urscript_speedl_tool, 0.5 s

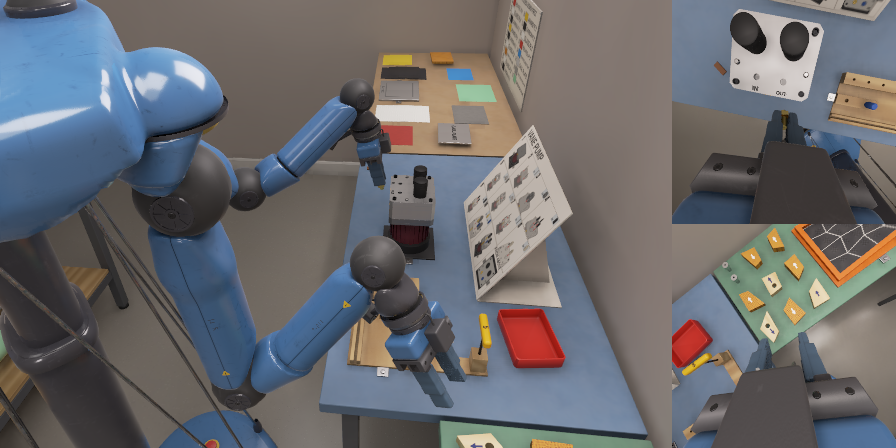R 150 618 439, 47 84 -28, -55 2 -84, 41. L 90 607 1025, 24 97 8, -12 11 -99, 10. Base. Camera 1650, -2 59 81, 100 3 0

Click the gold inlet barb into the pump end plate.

speedl(in_tool([0.000, 0.000, 0.000, 0.00, 0.00, 0.00]), a=5) # right
rq_move(145) # right
speedl(in_tool([0.080, -0.098, 0.024, -0.20, -0.42, -0.01]), a=5) # left
rq_move(255) # left
set_base([0.000, 0.000, 0.000])
